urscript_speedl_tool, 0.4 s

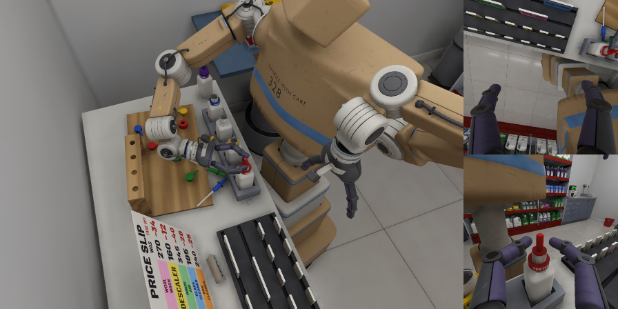R 37 862 564, 98 9 -18, -18 0 -98, 26, tips 0 -22 146, 0 21 146. L 219 670 364, 0 100 0, -57 0 82, 126, tips 0 75 146, 0 -74 147. Base. Camera 1876, 0 83 56, 100 0 0

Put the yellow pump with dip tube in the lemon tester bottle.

speedl(in_tool([0.003, -0.095, -0.160, 0.07, -0.69, -0.40]), a=5) # right
rq_move(196) # right
set_thumb([0.000, -0.003, 0.000]) # right
set_index([0.000, 0.002, 0.000]) # right
speedl(in_tool([0.000, -0.002, 0.000, 0.00, 0.00, 0.00]), a=5) # left
rq_move(0) # left
set_thumb([0.000, 0.000, 0.000]) # left
set_index([0.000, 0.000, 0.000]) # left
set_base([0.000, 0.000, 0.000])
